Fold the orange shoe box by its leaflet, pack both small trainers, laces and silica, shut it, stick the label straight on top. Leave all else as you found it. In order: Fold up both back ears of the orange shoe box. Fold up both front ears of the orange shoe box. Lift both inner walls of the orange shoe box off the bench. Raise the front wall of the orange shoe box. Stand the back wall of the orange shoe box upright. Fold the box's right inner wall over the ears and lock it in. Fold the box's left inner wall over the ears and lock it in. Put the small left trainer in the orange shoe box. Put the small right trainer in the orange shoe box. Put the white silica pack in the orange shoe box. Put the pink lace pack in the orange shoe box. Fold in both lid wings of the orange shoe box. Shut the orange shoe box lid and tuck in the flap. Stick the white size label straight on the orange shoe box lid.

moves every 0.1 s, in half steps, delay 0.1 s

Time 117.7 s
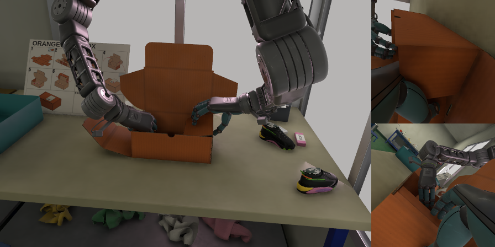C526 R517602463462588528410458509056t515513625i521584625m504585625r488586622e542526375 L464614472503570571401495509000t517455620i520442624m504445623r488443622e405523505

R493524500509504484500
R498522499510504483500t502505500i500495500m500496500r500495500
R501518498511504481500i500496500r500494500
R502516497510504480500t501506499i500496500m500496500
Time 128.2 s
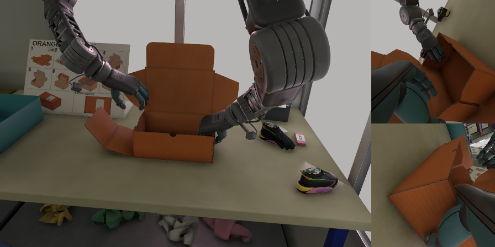C526 R522614462505585552400500509005t515533624i522553625m504554625r487554622e536521364 L453583466515591539401512510042t515482625i520425625m504425625r487424622e387507527

L393436518455508474500t500499500i501501500r500501500
L388478517466506482500m500501500
Rt501511497r501496498 L393526513479504492500i500501500
L397554508487502498500t500499500r500501500
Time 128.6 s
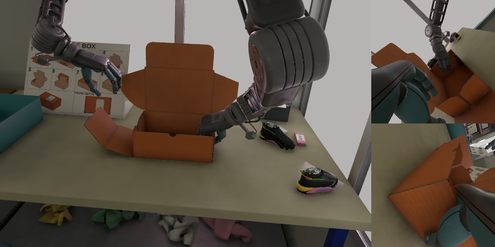C526 R522614462505585552400500509005t515533624i522553625m504554625r488554622e536521364 L432577468527595515404526509040t515481625i521426625m504425625r487425622e386498546

L395558507490504500500
Rt501512497r500497499 L394556509490504503500
L402554507490502503500
R500500500 L438534504
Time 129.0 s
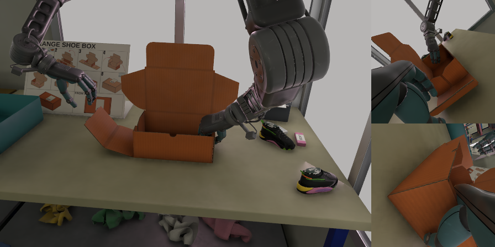C526 R522614462505585552400500509005t515533624i522553625m504554625r487553622e536521364 L411588470527596507404526509040t515481625i521426625m504426625r488425622e387499544

L476514502497500500500
hold
hold
hold
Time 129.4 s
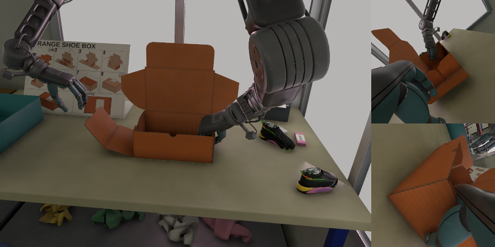C526 R522614462505585552400500509005t515533624i522553625m504554625r487553622e536522364 L408590470527596506404526508040t515481625i521426625m504426625r488426622e387500544

L507532498501500498500
L512566497502500497500
L519584494504498495500
L521578495504498495500
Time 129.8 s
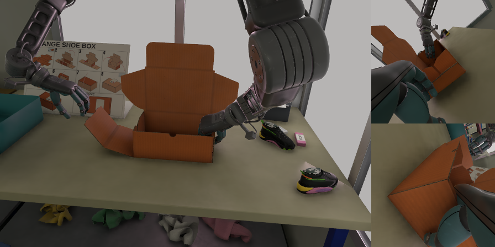C526 R522614462505585552400500509005t515533624i522553625m504554625r487553622e536522364 L410600470529596507404528508040t515481625i521426625m504426625r488426622e389506538

L535550496504498495500
L552522496504498495500
L561502495502498494500
L562500496503500492500
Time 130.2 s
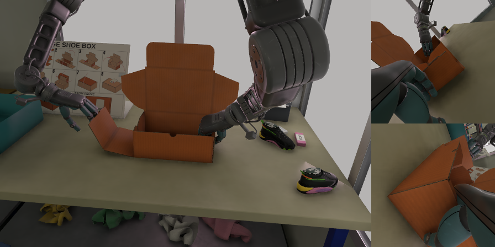C526 R522614462505585552400500509005t515533624i522553625m504554625r487553622e536522364 L419607469533594510406532508039t515481625i521426625m504426625r488426622e392511534

L560492497503500490500
L555484496502500484500
L554478495499500477500
L552476496497500470500
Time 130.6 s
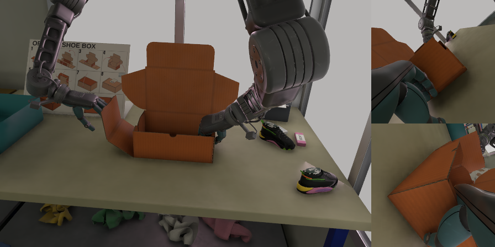C526 R522614462505585552400500509005t515533624i522553625m504554625r487553622e536522364 L431604468543590511410542508039t515481625i521426625m504426625r488426622e394513534

L552478496497500468500
L552480496496500465500
L555486496498500466500
Ri499494498r501496498 L558490496498500469500t500506500i500493500m500493500r500494500
